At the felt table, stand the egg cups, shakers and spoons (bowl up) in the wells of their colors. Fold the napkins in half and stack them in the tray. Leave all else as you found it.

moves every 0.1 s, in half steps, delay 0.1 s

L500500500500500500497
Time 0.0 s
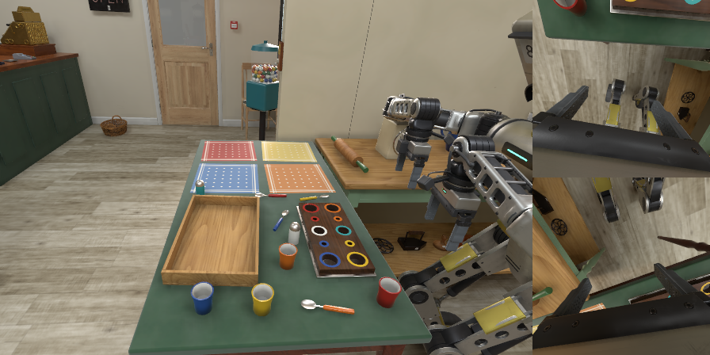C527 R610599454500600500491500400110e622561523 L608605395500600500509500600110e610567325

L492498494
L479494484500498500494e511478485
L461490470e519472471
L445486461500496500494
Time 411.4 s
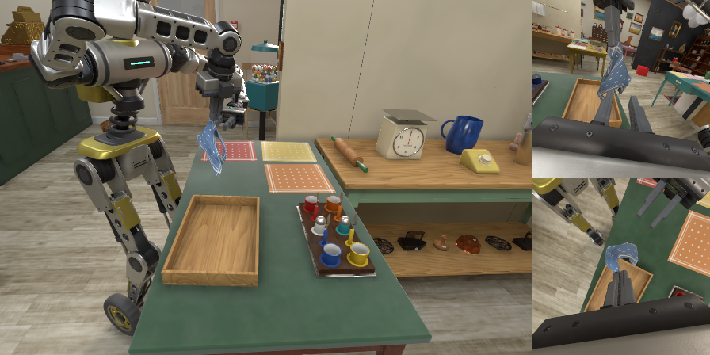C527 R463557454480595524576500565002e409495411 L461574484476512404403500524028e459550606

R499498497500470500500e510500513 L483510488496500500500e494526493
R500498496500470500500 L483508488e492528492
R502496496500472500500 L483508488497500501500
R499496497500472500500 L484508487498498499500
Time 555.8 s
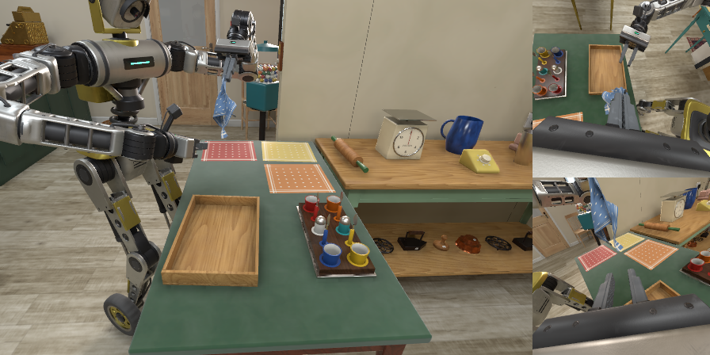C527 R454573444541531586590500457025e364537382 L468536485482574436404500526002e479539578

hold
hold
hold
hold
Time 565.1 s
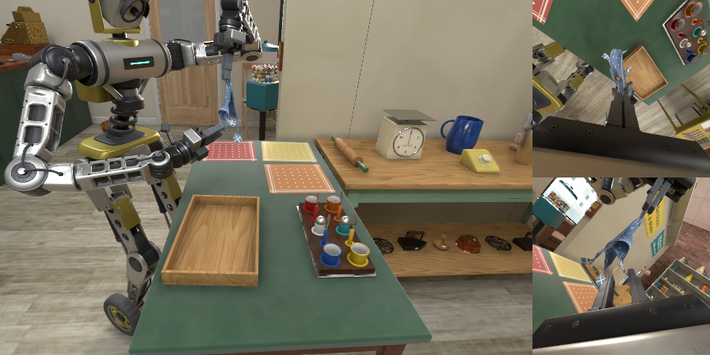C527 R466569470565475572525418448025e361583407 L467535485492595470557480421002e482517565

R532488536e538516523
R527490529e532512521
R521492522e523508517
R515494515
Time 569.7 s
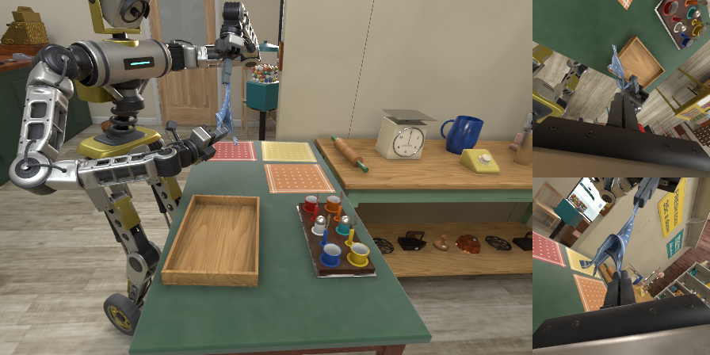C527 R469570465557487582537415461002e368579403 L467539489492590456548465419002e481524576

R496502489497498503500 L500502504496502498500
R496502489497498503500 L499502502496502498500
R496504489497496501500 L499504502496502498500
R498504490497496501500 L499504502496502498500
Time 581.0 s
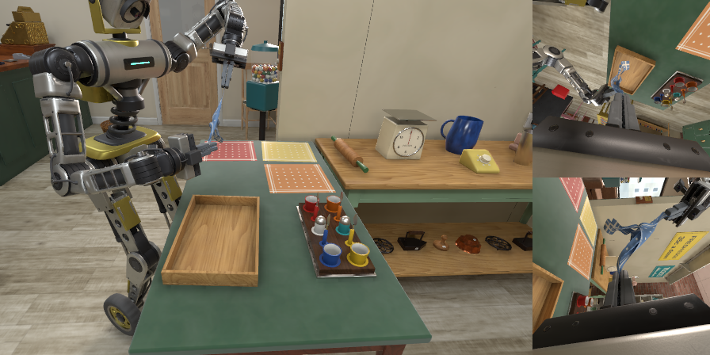C527 R464575447559501581486402512002e368597429 L466542493490582444599516506002e457486594

R500506491507496509500 L501498503499504497500e507512505
R500504489505496509500 L499498502501504498500e508514506
R500504489505494509500 L498498504501504498500
R498504488507494509500 L501498503499506497500
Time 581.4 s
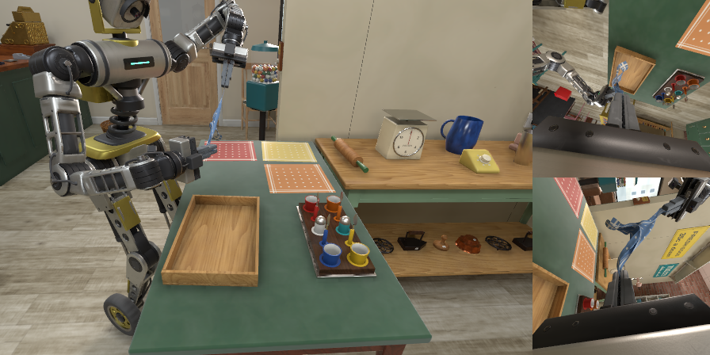C527 R464576444556502583493401507002e369596427 L466542494490582443599514503002e458488595

R498506488507496509500 L501498503500506496500e504510506
R500506489507496509500 L501498503500504496500
R500504489507496509500 L499498502499504497500
R500504491506496507500 L499498502499504497500e507514505
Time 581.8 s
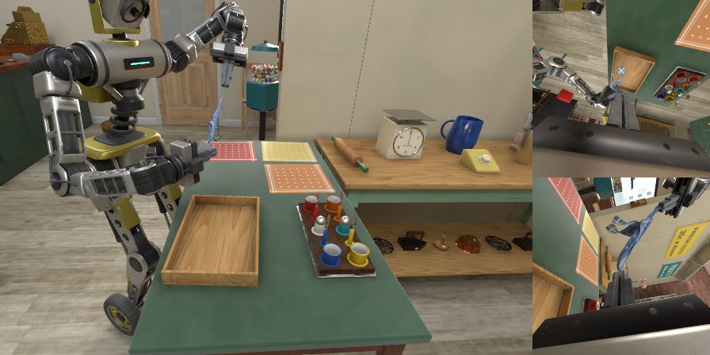C527 R464577442553501585499400501002e371595425 L466542494490582443599511499002e459490596

R499504493504496506500 L501500503501504498500e508516506
R500502496502498505500 L501500503e506510502
hold
hold
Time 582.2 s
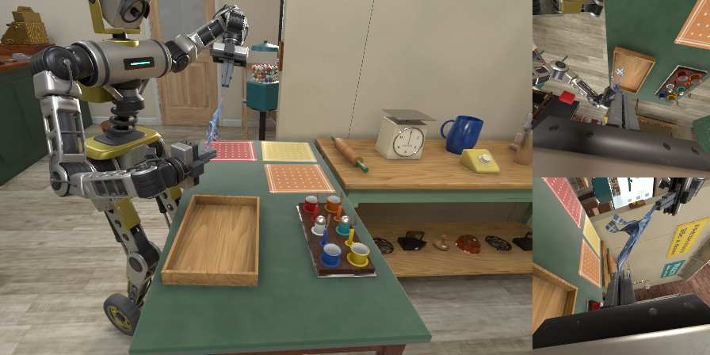C527 R464577441552501586504400499002e372594424 L466542494490582444599510497002e460492597

hold
hold
hold
R499502497 L499498502
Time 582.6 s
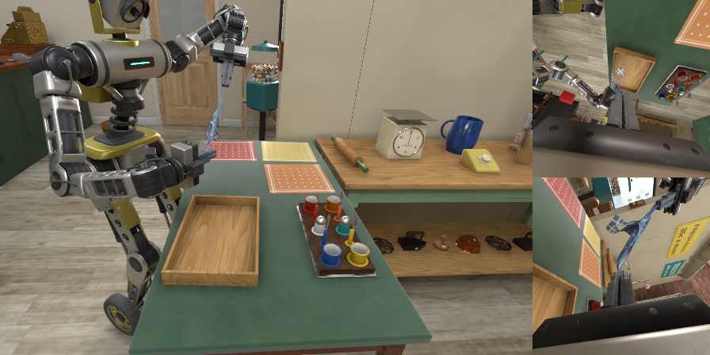C527 R464577441552501586504400499002e372594424 L466542494490582444599510497002e460492597

R500504496
R500506491 L500496504
R498506488
R498506488 L500496504
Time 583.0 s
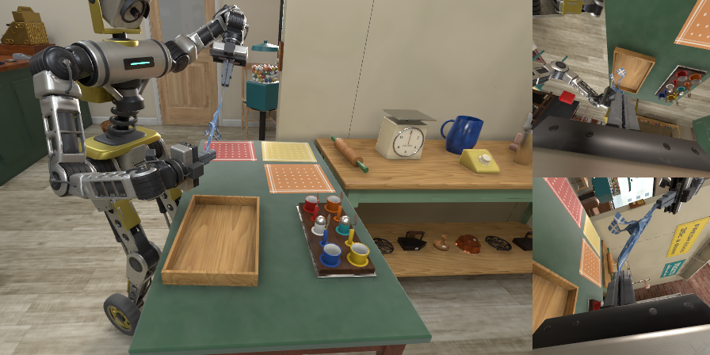C527 R464578440552501586503400499002e372594424 L466541495490582444599510497002e460492597

R500508489 L499496506
R500508489500500500500 L501496507
R498508488 L501496507
R498508488
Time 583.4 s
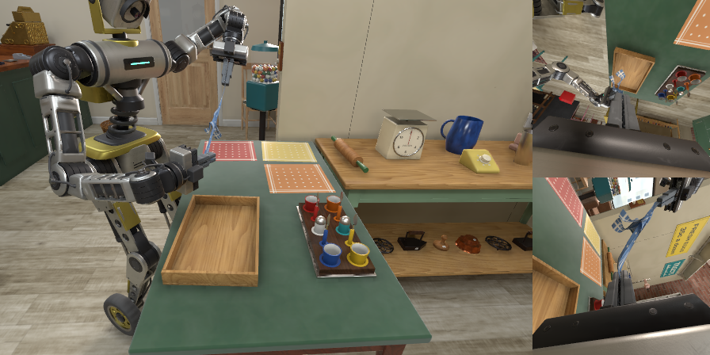C527 R464579438552500586503400498002e372593423 L466541496490582443599510497002e459493598

R499508487 L500496504
R497508486 L501494507
R497510486 L501494507
R498508488 L499496506
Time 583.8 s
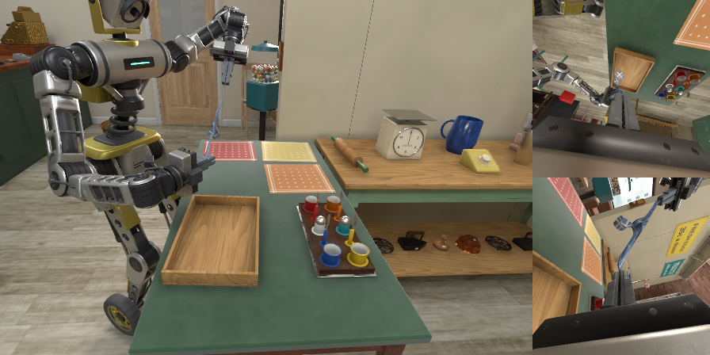C527 R464580436552500586503400498002e372593422 L466540496490582443599510497002e459493599

hold
hold
hold
hold
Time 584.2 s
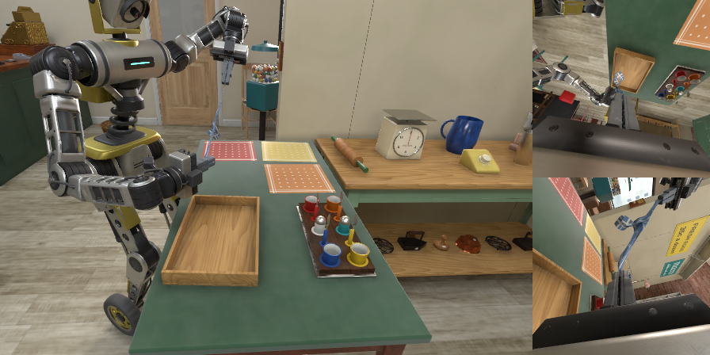C527 R464581436552500586503400498002e373593422 L466540497490582443599510497002e459494599

hold
hold
hold
hold
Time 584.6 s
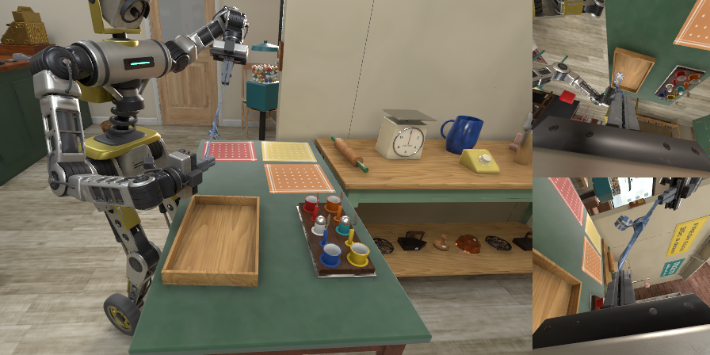C527 R464581436552500586503400498002e373593422 L466540497490582443599510497002e459494599

R498500499 L501498503
R498498504 L502500501
R499496506 L501500498
R499496506 L501500498
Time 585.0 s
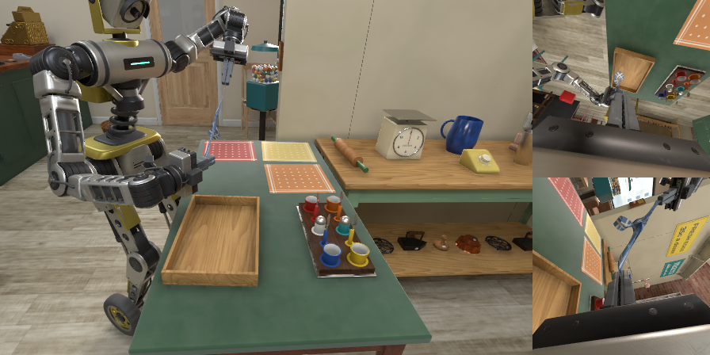C527 R464580437552500586503400498002e372593422 L466540496490582443599510497002e459493599

R499496506 L501500498
R499496508 L501502498
R500494509 L501502498
R500494509 L500502496
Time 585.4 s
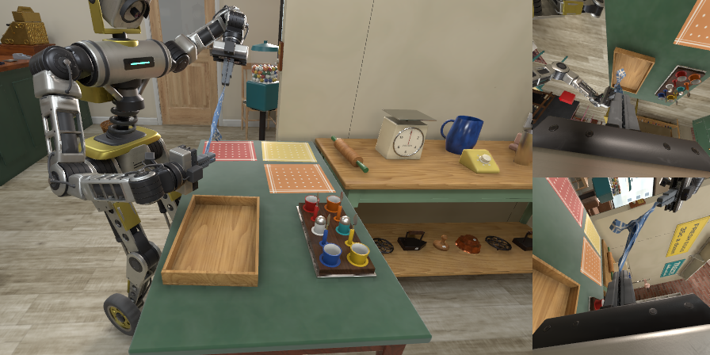C527 R464579438552501586503400499002e372593423 L466541496490582444599510497002e460493598

R500494509 L500502496
R500494511 L500502496
R500494511
L501502498
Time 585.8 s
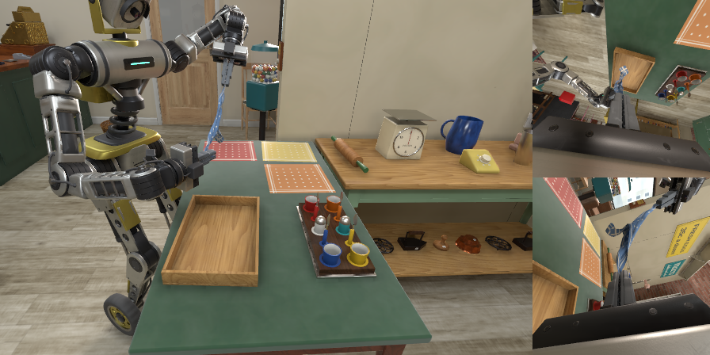C527 R464578440552501586503400499002e372594423 L466541495490582444599510497002e460493597

hold
hold
hold
hold
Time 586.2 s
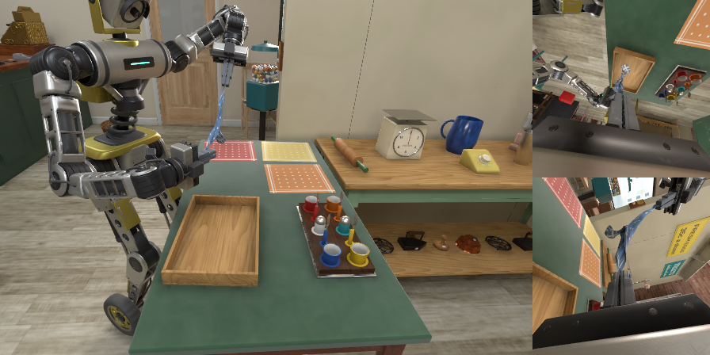C527 R464577441552501586504400499002e372594424 L466542495490582444599510497002e460493597

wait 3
R500496504 L499500497
R501494507 L499502497
R500494509 L500502496
R500494511 L500504496
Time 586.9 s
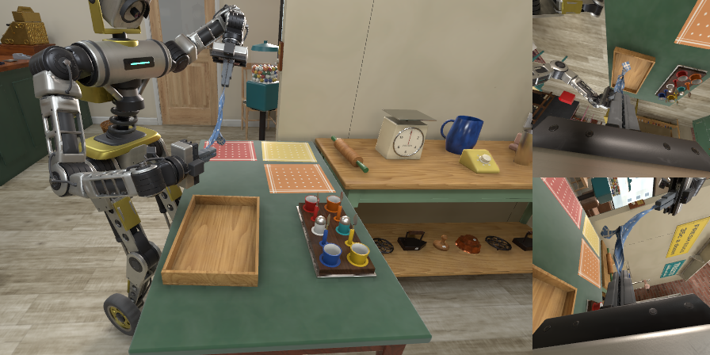C527 R464577442552501586503400499002e372594424 L466542494490582444599510497002e460492597

R500494511
R500494509 L500502496
R500494509 L500502496
R500494509 L500504496
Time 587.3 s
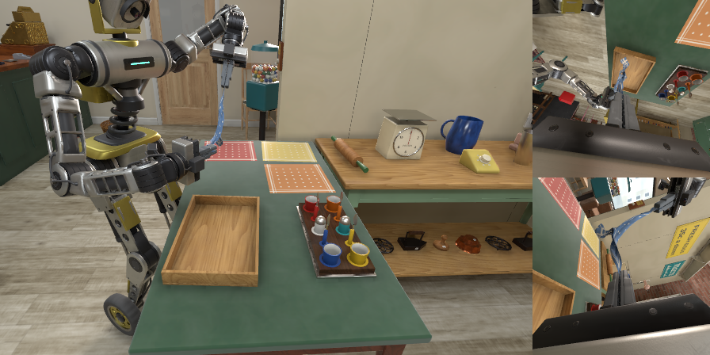C527 R464575444552501586503400499002e372594424 L466542493490582444599510497002e461492596

R500494511 L500504496
R500494511
R500494509 L502502496
R501496507
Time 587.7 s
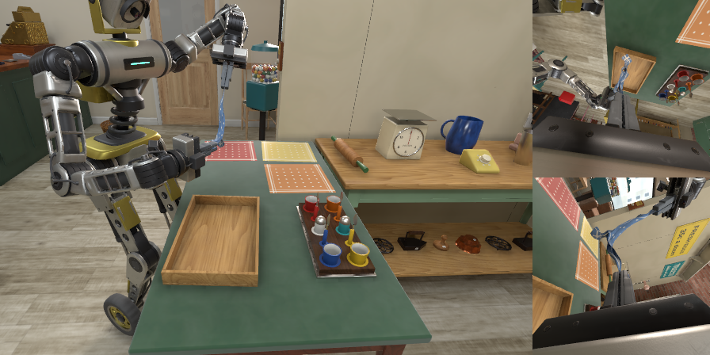C527 R464574446552501586503400499002e372594425 L466543492490582444599510497002e461492595

hold
hold
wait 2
R500500500500500500523
hold
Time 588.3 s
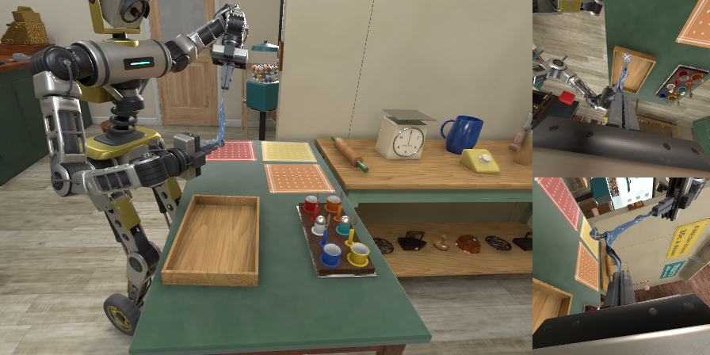C527 R464573447552501586503400499002e372595425 L466543492490582444599510497002e461492594

hold
hold
hold
R496500494 L499498497
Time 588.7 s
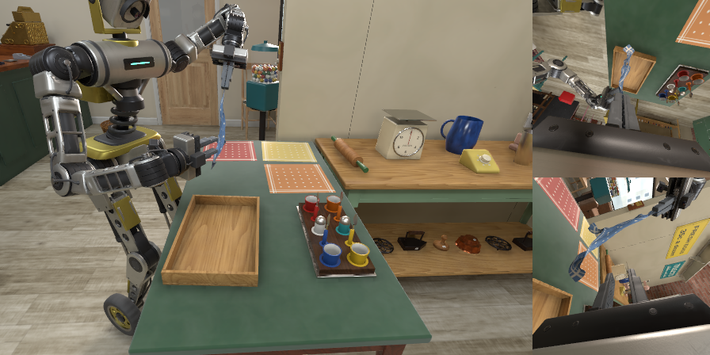C527 R464573447552501586503400499025e372595425 L466543492490582444599510497002e461492594

R490500483 L499496497
R482500471 L502494496
R475500461501500503500 L502490496499502497500
R478500466504500511500 L500490496502506496500
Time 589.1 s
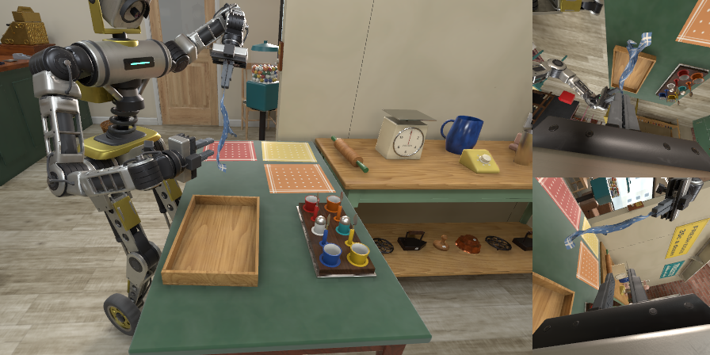C527 R461573442552501586504400499025e370594424 L466542492490582444599510497002e461491594

R485500485510502522500 L500490496502510494500
R492498499512502527500 L502492496502512494500
R495498507512502527500e494500499 L501494498503514493500
R497500507512502527500 L501496498503514493500
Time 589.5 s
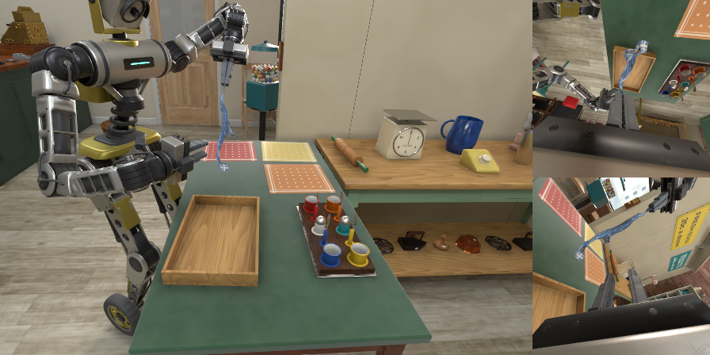C527 R458573439552503585519402492025e367593421 L466540491489583446599506489002e462490592

R497500507511502529500 L502494496501514492500
R495500507511502529500 L502494496501514492500
R495500507511502529500 L501494498503514493500
R496500509514502528500 L501494498503514493500
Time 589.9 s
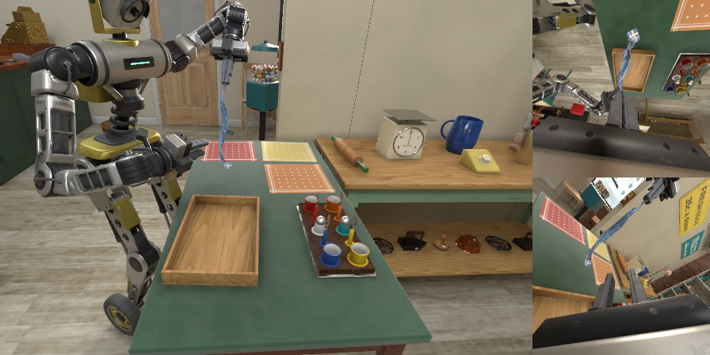C527 R457573441553507585539410483025e365593420 L466539490488585448598501479002e463490590

R497500507514502528500 L501494498503514493500
R497500507511502529500 L501496498503514493500
R495500507511502529500 L501494498501512492500
R495500507512502527500 L502494496501512492500
